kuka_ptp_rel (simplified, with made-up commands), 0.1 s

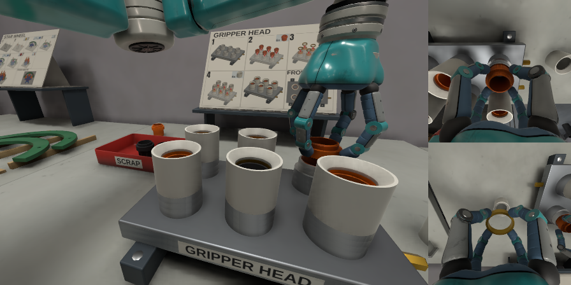R joints 88 49 -64 103 97 -97 10, 441 -144 182, 1 0 -100, 45 89 1, 43, tips 0 -27 123, 28 0 123, 0 29 123, -28 0 122. L joints 86 32 -65 97 -91 96 55, 426 50 131, -1 -1 -100, 89 -46 0, 48, tips 0 31 123, 30 0 123, 0 -31 123, -31 0 123. Torso joints 406. Base. Head 34 21. Camera 155 52 217, 78 52 -35, 56 -83 0

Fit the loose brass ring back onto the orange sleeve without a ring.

R: PTP_REL {A1 0.22, A2 -0.75, A3 -0.14, A4 -0.29, A5 -0.12, A6 0.00, A7 0.47}
R: GRIP(28.3)
L: PTP_REL {A1 0.32, A2 1.75, A3 0.91, A4 1.75, A5 1.21, A6 0.79, A7 0.33}
L: GRIP(70.3)
L: SET_thumb({thumb_x 0.0, thumb_y 6.8, thumb_z 0.0})
L: SET_index({index_x 6.6, index_y 0.0, index_z -0.1})
L: SET_middle({middle_x 0.0, middle_y -6.6, middle_z 0.0})
L: SET_ring({ring_x -6.6, ring_y 0.0, ring_z 0.0})
